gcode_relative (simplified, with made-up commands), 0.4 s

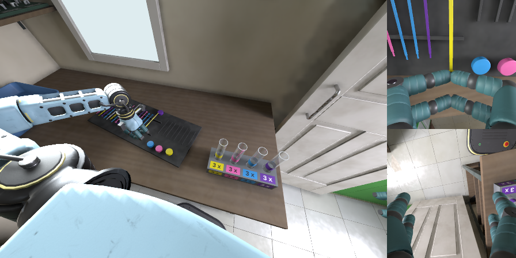R 327 -384 251, 0 0 -100, 0 100 0, 112, tips 19 -66 131, 19 66 131, -19 66 131, -19 -66 131. L 300 409 63, -8 -2 -100, 0 -100 2, 0, tips 19 6 109, 19 -7 110, -19 -6 108, -19 5 108. Base. Head 26 53. Camera 117 33 566, 53 26 -80, 44 -90 0

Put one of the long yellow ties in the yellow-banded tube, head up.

T2 G91 G1 X-4.3 Y-82.6 Z74.9 A-6.1 B10.2 C6.9 S0.0
